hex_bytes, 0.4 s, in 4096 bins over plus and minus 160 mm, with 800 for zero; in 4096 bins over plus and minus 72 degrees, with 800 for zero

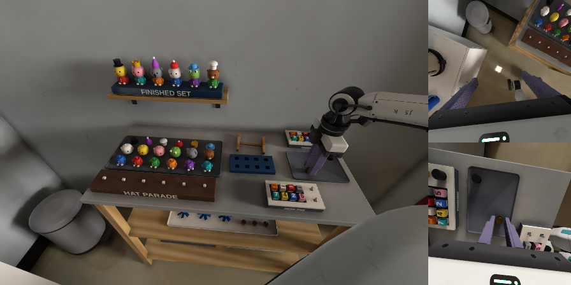R 334 488 409, 0 100 0, -9 0 -100, 27. L -475 204 156, 0 100 0, 88 0 48, 128. Base. Head -29 42. Camera 516, 0 67 74, 100 0 0

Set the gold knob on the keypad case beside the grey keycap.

8017FE837800800800C95800800800800800800000800800800800800
